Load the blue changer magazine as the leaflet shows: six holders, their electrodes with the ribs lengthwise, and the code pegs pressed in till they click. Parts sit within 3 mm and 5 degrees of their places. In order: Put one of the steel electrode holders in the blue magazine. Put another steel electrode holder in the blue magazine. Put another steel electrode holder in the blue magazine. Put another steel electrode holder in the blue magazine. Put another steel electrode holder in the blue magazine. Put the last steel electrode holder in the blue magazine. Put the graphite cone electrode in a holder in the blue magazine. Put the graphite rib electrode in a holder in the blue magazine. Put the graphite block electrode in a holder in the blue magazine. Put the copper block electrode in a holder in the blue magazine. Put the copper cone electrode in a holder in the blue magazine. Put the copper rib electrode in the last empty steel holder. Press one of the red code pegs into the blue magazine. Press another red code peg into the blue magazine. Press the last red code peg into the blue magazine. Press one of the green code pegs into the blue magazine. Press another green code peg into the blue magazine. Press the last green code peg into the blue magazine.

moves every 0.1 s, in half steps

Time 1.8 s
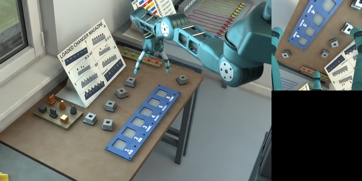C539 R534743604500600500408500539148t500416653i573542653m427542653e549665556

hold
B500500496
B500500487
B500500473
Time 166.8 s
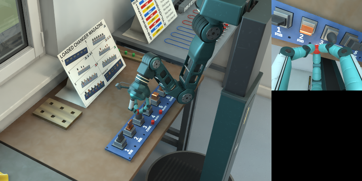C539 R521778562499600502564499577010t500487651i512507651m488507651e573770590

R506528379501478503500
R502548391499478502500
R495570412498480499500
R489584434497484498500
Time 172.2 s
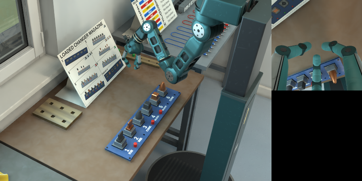C539 R516783660501600500600499503027t500478652i518511652m481511652e567765620

R498512628493522500500
R494512628492524502500
R488514626493526503500
R482514625496526502500
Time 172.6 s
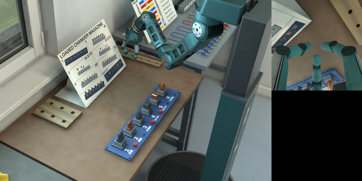C539 R514786689500600492599499484027t500478652i518511652m481511652e563756636

R474518622501524503500
R469520619504524500500
R467528611510524499500
R465532598513522498500
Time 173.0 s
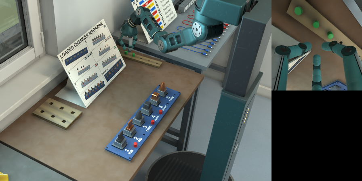C539 R509790710499600494595499470027t500478652i518511652m481511652e558742651

R475536571511516497500
R485532540508510498500
R494524517507504500500
hold
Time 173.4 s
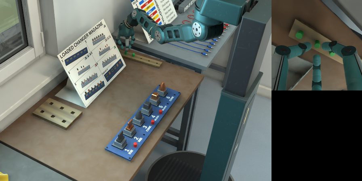C539 R505796721500600499593500462027t500478652i518511652m481511652e554732657

hold
hold
R501514498
R502524497500502500500
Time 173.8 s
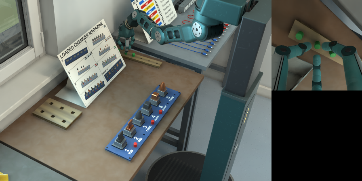C539 R505798721500600500593500462027t500478652i518511652m481511652e554733657

R501530498
R500526500
R502514501
hold
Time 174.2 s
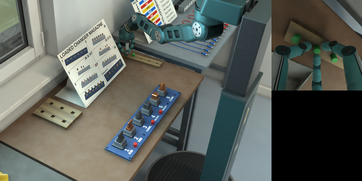C539 R506802721500600500592500461027t500478652i518511652m481511652e553732657

R502500501
hold
R500500500
Rt500502500i498499500m502499500
Rt500508500i494496500m507496500
Rt500505500i497498500m503498500
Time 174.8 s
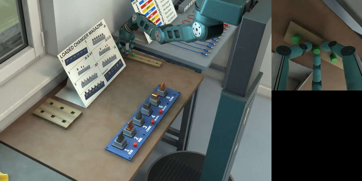C539 R506802721500600500592500461022t500481652i517510652m483510653e554733657

Rt500505498i494496497m506496497
Rt500502500i499499500m502499500
Rt500504501i497498501m503498501
Rt500502499i498499499m503498499
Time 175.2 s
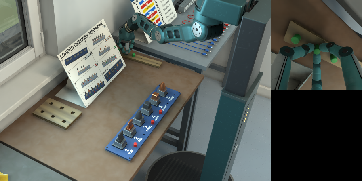C539 R506802721500600500592500461014t500485653i514508652m487508653e554733657

Rt500507496i490494494m510494494
Rt500512492i483490488m517490488
hold
hold
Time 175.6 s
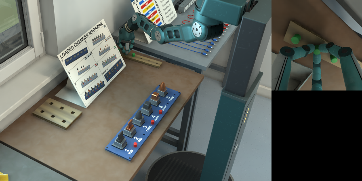C539 R506802721500600500592500461010t500486651i512507651m489506651e554733657

R500498500
R500494500
R500482500
R501472498
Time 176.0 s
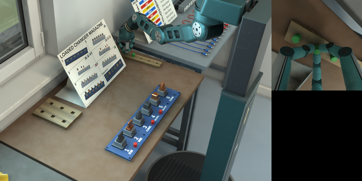C539 R506801721500600500592500461010t500486651i512507651m489506651e554733657

R502466492500498500500
R506464483496496502500
R516464456491488506500
R526466427488480509500
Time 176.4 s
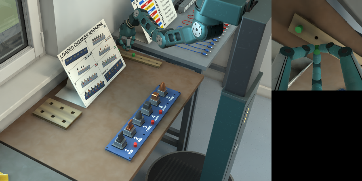C539 R507793717497600498594502465010t500486651i512507651m489506651e556739654

R532472402487474506500
R532474388488472504500
R525480379491470504500
R519482378496470502500
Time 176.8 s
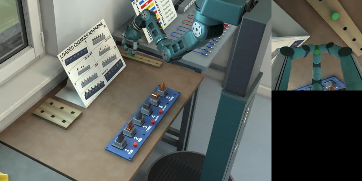C539 R513788695494599490599504483010t500486651i512507651m489506651e563752642

R512484378499472502500
R507486378500474500500
R501488376501474498500
R500488375501474498500
